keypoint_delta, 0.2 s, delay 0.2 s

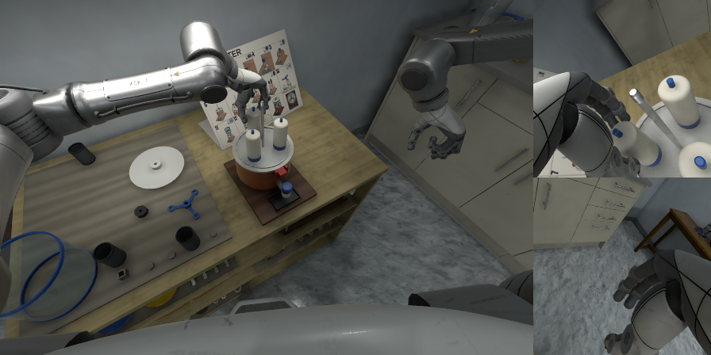R 419 460 406, 0 100 0, 91 0 -42, 42, tips 14 22 134, 26 79 135, 7 80 135, -11 44 71. L -38 434 514, 0 100 -3, -68 -2 -73, 45, tips 13 -20 135, 26 -82 136, 7 -81 135, -11 -43 69. Base. Head -6 56. Camera 665, 0 83 56, 100 0 0

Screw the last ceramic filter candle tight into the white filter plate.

R500500500495500502504500498t500500500m500500500r500500500 L499500497552500501458498510t501493500i500506500m500506500r500500502 B500500500 E500500
